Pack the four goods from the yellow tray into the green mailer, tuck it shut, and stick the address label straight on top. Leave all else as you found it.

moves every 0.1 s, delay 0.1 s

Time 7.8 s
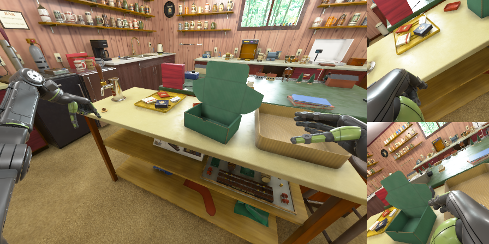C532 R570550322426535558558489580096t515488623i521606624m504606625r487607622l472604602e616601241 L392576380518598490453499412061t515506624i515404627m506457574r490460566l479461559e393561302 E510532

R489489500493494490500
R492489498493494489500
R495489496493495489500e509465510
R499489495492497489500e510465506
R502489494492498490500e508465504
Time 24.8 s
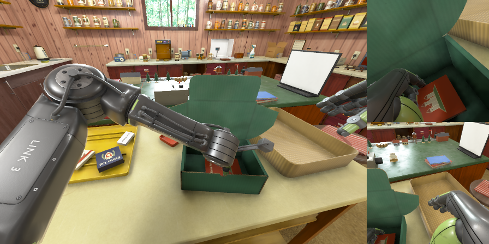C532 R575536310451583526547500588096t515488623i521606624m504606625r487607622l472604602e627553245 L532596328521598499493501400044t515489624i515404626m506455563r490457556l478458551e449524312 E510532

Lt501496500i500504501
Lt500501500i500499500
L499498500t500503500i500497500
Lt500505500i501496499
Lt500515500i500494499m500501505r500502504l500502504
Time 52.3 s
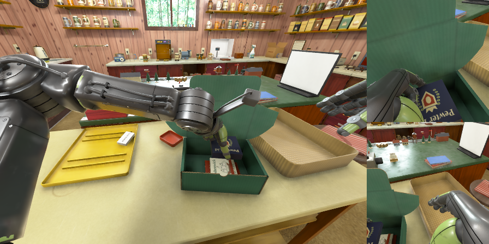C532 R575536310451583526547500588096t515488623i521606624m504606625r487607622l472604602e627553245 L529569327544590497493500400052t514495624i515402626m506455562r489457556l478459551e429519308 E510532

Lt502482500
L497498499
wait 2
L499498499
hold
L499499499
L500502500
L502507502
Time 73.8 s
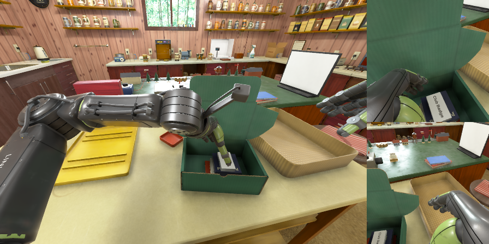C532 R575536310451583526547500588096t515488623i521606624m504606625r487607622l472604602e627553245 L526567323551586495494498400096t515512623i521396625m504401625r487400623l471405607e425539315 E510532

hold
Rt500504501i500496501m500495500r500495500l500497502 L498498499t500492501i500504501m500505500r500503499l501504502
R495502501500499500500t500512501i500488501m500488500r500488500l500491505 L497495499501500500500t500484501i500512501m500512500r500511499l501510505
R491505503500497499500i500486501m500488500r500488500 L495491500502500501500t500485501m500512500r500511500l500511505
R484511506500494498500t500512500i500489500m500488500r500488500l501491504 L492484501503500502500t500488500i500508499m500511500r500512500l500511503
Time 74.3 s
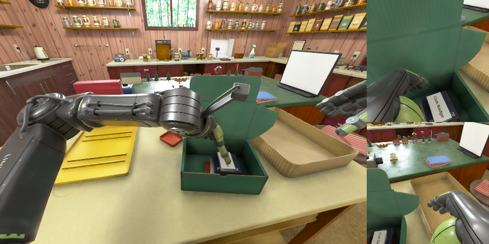C532 R574536311450583526546500589092t515493624i521600626m504601625r488601622l472601604e627554245 L525566323551586496494499400088t515504624i521402626m504400625r488400622l473403606e425538315 E510532

R478516509500491498500t500512500i500489500m500488500r500488500l501490503 L488477502505500502500t500487500i500508499m500512500r500512500l500512501
R470523512499489497500t500513500i500489500m500488500r500488500l500490502 L485468504507499503500t500487500i500510500m500512500r500512500l500512500
R464527515499487496500t500513500i500489500m500488500r500488500l500487501 L482462504508499504500t500488500i500511500m500512500r500512500l500510500
R462530517499485496500t500511500i500488500m500488500r500488500l500488500 L480458505509499505500t500490500i500512500m500512500r500512500l500504500
R462530517499485497500t500510500i500489500m500488500r500489500l500489500 L479457505509499505500t500493500i500512500m500512500r500511500l500504500e490477486
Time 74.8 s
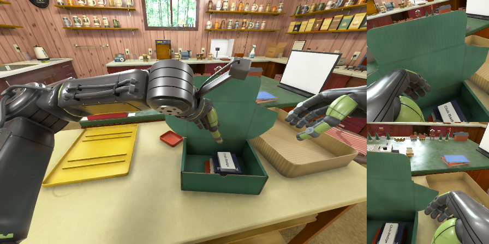C532 R564545315451585518533500594056t515511624i521582626m504583625r488583622l472585609e624557252 L520555325548588504495507400053t515485625i521416626m504417625r488417622l473421609e421531312 E510532

R466526514500487497500t500508500i500494500m500495500r500495500l500496500 L479457505509499505500t500499500i500502500m500501500r500505500l500502500
R472521511500489498500t500502500i500497500m500496500r500497500l500497500 L479456505509499505500t500493498i500504499m500502499r500503500l500503500
R481514507500493498500m500499500 L480458504509499505500t500500499m500501500l500502500
R488509505500496499500t500503499i500496499m500497499 L481460504509499505500t500494499i500506499m500505499
R494504502t500502500i500499500m500499500r500499500l500499500 L483465503508499504500t501490498i500507499m500505499
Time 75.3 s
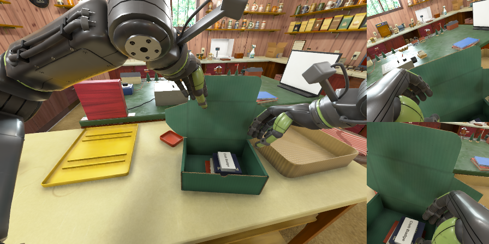C532 R546560322453588504508500600033t515522624i521570626m504570625r488571622l472573609e619563263 L508530329538590521495524403031t515474623i521429625m504428625r488429622l472427609e417520305 E510532

R497500500500499500500t500504500i500498500m500499500 L486471502506499503500t501486497i499508499m500505499
Rt500500501i500501500m500501500 L490480502504499502500t500503501i500498501m500499501
Ri500501500 L493487501503499501500t499510502
R500499499t500499500 L497493500
L499497499501500500500e499496497
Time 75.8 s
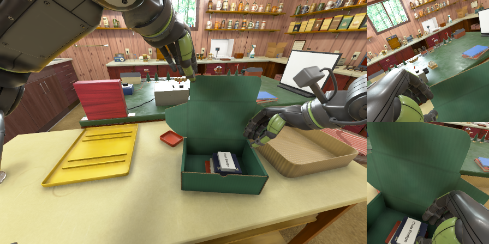C532 R544561323453588503506500600029t515525625i521568625m504569625r488570622l472572609e618564264 L502517331533590530495533406020t516468623i521434625m504432625r488430622l472428609e415516301 E510532

Lt500502501
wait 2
R499499499
hold
R498499499
hold
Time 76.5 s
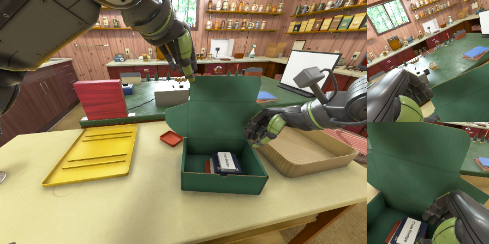C532 R544562323453588503506500600030t515524624i521569625m504570625r488570622l472572609e619564264 L502517331533589531495534406030t515476625i521431625m504431625r488430622l472428609e415515300 E510532

hold
hold
B497499500
B487497500
B472493500
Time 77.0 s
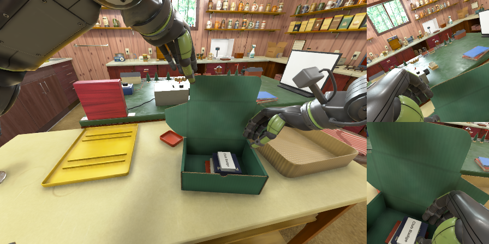C532 R544562323453588503506500600030t515524624i521569625m504570625r488570622l472572609e618564264 L502517331533589530495534406030t515476625i521431625m504431625r488430622l472428609e415515300 E510532

R500497495 L500497493 B458490500
B449488500
B445487500
B447487500
B456489500
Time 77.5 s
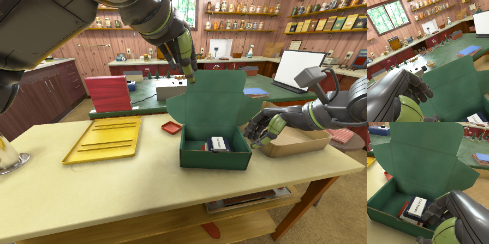C532 R544561323453588503506499600030t515524624i521569625m504570625r488570622l472572609e618564268 L502516330533589531495535406030t515476625i521431625m504431625r488430622l472428609e414515304 E510532

B468492500
B484496500
hold
hold
hold
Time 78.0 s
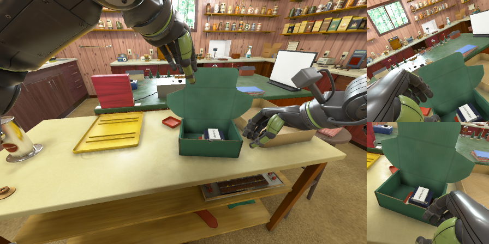C532 R544562324453588503506500600030t515524624i521569625m504570625r488570622l472572609e618564265 L502517331533589531495534406030t515476625i521431625m504431625r488430622l472428609e415515301 E510532

hold
hold
hold
hold
hold
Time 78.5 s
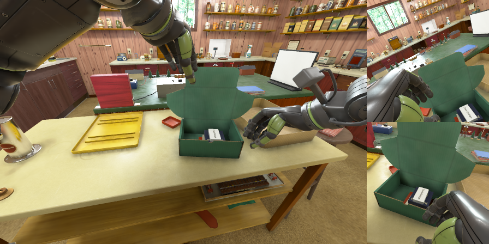C532 R544561323453588503506500600030t515524624i521569625m504570625r488570622l472572609e618564264 L502516330533589531495534406030t515476625i521431625m504431625r488430622l472428609e415515301 E510532

hold
R499499500 L499499500
R498501503 L499498504
R497504507 L499498511
R495509515 L499498523
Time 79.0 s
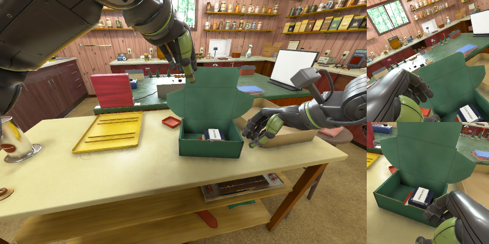C532 R544562325453588503506500600030t515524624i521569625m504570625r488570622l472572609e618564265 L502516332533589531495534406030t515476625i521431625m504431625r488430622l472428609e415515301 E510532

R494513523 L499496534
R492517529 L499496543
R492519532 L500495548
R492518530500501500500 L500495550501500500500e512505508
R493515525 L499495550e514503507
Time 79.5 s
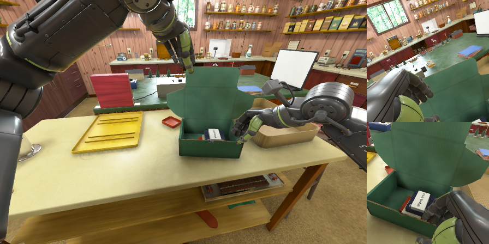C532 R541571338453588502506500600030t515524624i521569625m504570625r488570622l472572609e613568270 L502514353533589530494534406030t515476625i521431625m504431625r488430622l472428609e418519304 E510532

R494510517 L499495549501500500500e518503508
R497506511 L499495548
R498502505 L500495544501500500500
L500495538
L500495527
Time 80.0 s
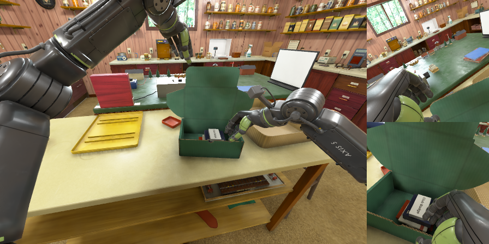C532 R539575346453588503506500600030t515524624i521569625m504570625r488570622l472572609e609571274 L503513377533590529494533406030t515476625i521431625m504431625r488430622l472428609e428521308 E510532

L499497516
L499498506
L499498501
hold
hold
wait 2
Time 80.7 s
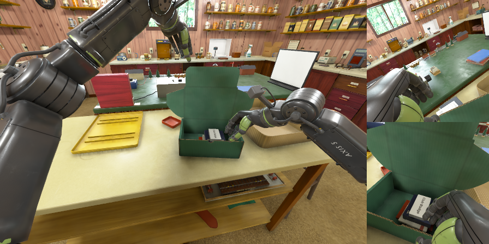C532 R539575345453588503507500600030t515524624i521569625m504570625r488570622l472572609e609571274 L503511385534589530494534406030t515476625i521431625m504430625r488430622l472428609e434521310 E510532

hold
L499498498
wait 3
L500503500
R499500499 L501508500
R499503499 L502513501500500501500
R498507499 L504516500
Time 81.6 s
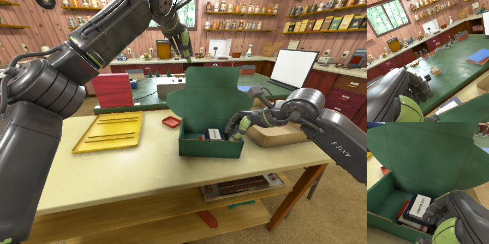C532 R538575346453588503507500600030t515524624i521569625m504570625r488570622l472572609e609571274 L503513386533589530494534406030t515476625i521431625m504430625r488430622l472428609e434522310 E510532

R496511499 L505519500
R495514499 L506519499e495508503
R495514499 L506517498e496506502
R496512499 L505514498e497506502
R497509499 L503510498
